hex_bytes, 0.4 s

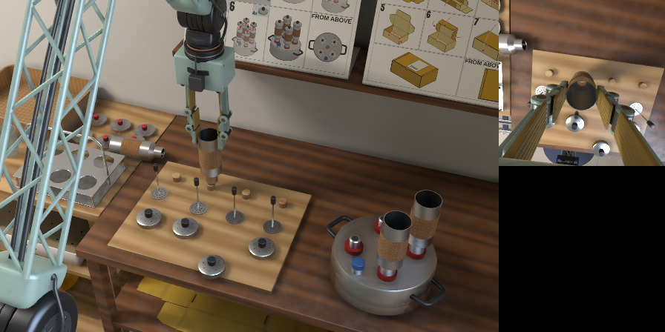R -104 956 1254, 0 100 0, 94 0 -34, 55. Camera 1145, 0 64 76, 100 0 0

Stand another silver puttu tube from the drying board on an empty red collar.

75FB9963D800800800C30
